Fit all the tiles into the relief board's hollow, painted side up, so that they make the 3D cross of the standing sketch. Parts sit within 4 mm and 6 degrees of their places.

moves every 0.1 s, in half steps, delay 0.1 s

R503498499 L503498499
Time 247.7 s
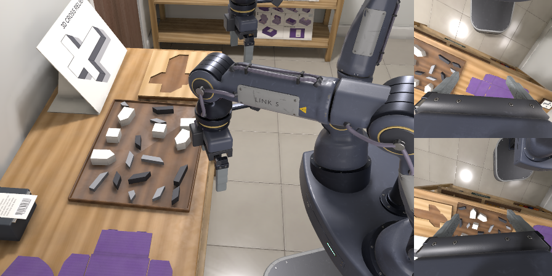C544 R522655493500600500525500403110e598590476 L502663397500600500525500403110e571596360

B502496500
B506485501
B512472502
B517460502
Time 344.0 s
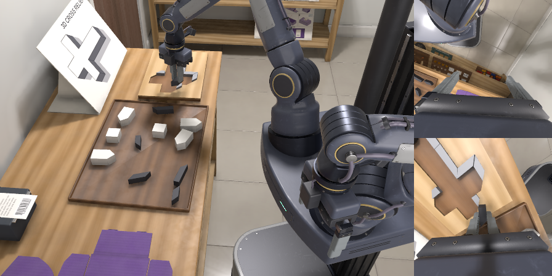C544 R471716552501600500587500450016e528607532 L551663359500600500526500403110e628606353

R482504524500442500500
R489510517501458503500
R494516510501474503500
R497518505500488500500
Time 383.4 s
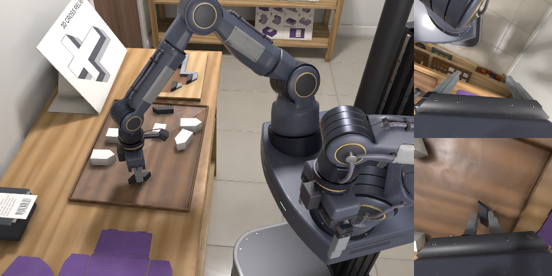C544 R448728448501600500523500403024e495617482 L551663359500600500526500403110e628606353

hold
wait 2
R502480501
R502460504
R506452518
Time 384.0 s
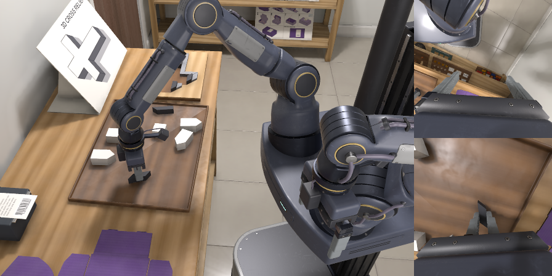C544 R448727448500600500523500403016e496616482 L550663359500600500526500403110e628606353

R509458539500502500500
R514468568500506500500
R519478590500508500500
R524486612500508500500
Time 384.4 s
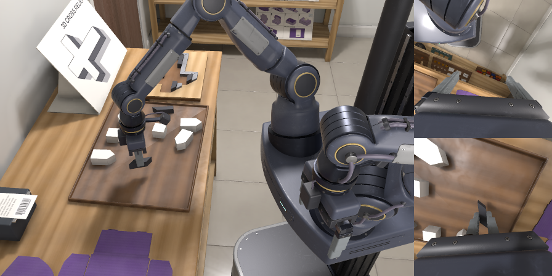C544 R449719453500600500522500402016e501610488 L551663359500600500526500403110e628606353

R526492620500508500500
R527496627500510500500
R528498626500510500500
R528500628502508501500
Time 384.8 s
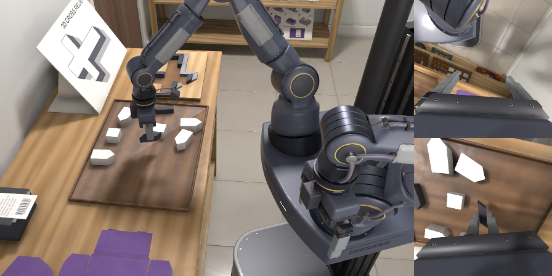C544 R455716481500600499515499401016e509605502 L551663359500600500526500403110e628606353

R528500626503508499500
R528498628501510498500
R526498625500510500500
R526498625500510500500
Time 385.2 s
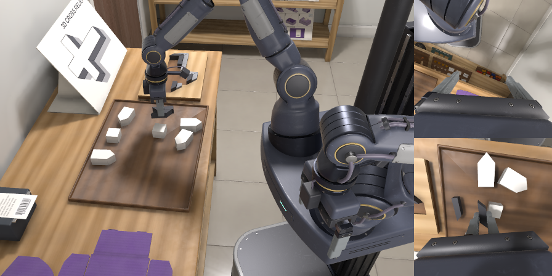C544 R461716510500600500508500400016e517603513 L550663359500600500526500403110e628606353

R527498623500508500500
R528500626502508501500
R528500626502510501500
R528498628500510500500
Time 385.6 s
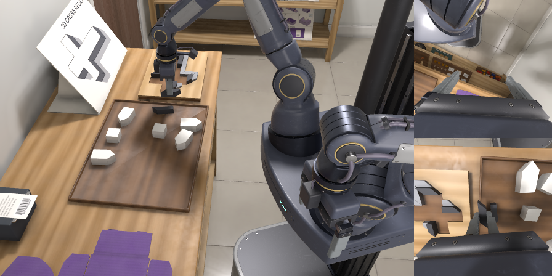C544 R467716537500600500501500400016e521604521 L551663359500600500526500403110e628606353

R528498621500510500500
R525500610503508499500e503524540
R519502590503506499500
R516508569500506500500
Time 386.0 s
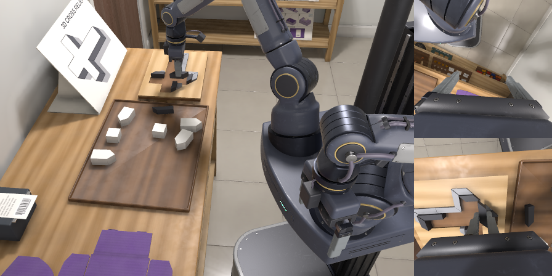C544 R472716563500600500494500400016e523608530 L551663359500600500526500403110e628606353

R510510541
R504510519
R501508506
R502506501
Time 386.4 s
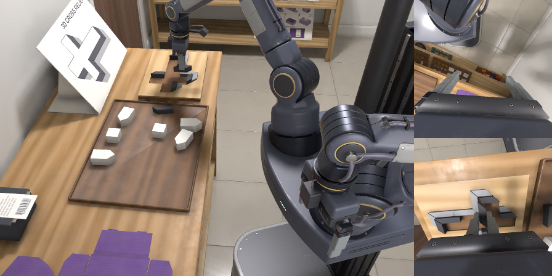C544 R475719574500600499491499400016e522612534 L551663359500600500526500403110e628606353

R503504499
hold
hold
hold
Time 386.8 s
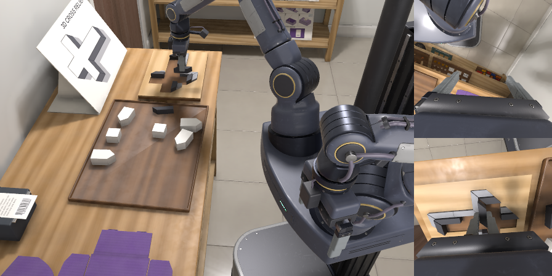C544 R475720574500600500491500400016e522613535 L551663359500600500526500403110e628606353

hold
R501498498
R499498497
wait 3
R503500499
R503504499
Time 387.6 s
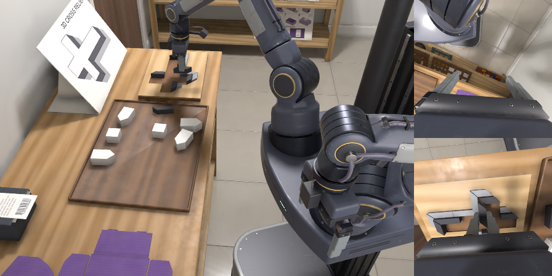C544 R474720574500600500491500400016e521613534 L551663359500600500526500403110e628606353

R502508501
R502510501
R503514499
R501518498
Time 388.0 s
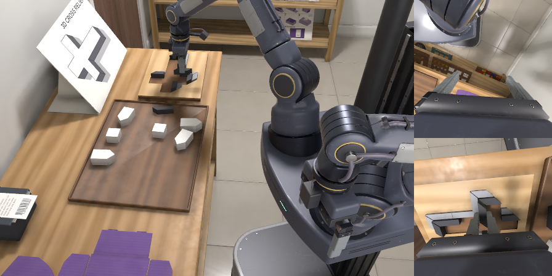C544 R475722574500600500491500400016e521614535 L551663359500600500526500403110e628606353

R500520500
R500516500
R504510500
R506504501
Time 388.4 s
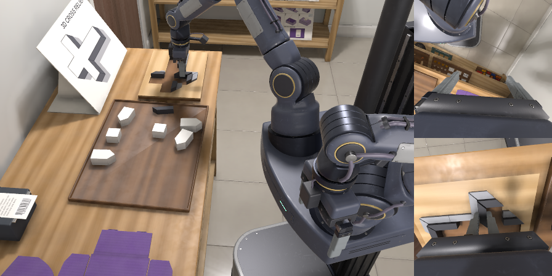C544 R475726574500600500491500400016e519616536 L551663359500600500526500403110e628606353

R504502500
R503502499
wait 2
R501502498500502500510
hold
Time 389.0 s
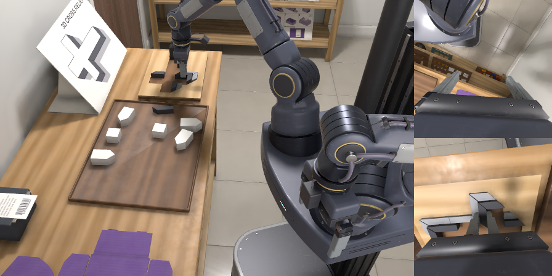C544 R475727575500600500491500400016e519616537 L551663359500600500526500403110e628606353

hold
hold
hold
hold
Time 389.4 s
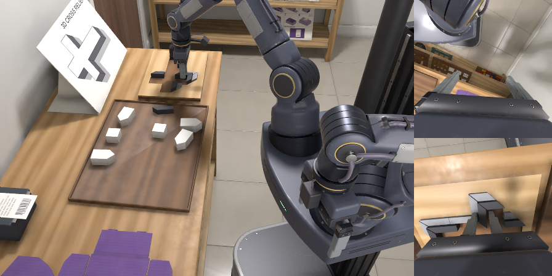C544 R475727575500600500491500400026e519616537 L551663359500600500526500403110e628606353

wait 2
R502480501
R501464498500498500503
R496462483
R492472464500496500500
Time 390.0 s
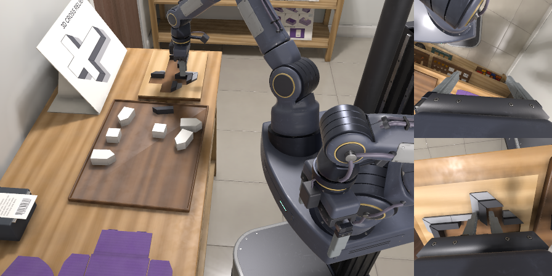C544 R475725575500600500491500400026e520614536 L550663359500600500526500403110e628606353

R484478443500494500500
R478486422500492500500
R474492406500490500500
R471496395500490500500
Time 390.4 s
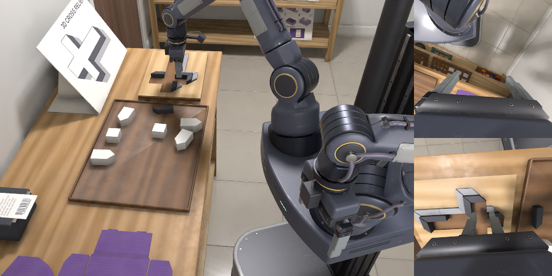C544 R471719563500600500496500400029e521609530 L551663359500600500526500403110e628606353

R467496390500490500500
R469498391500488500500
R474502406500490500500
R478504418500492500500
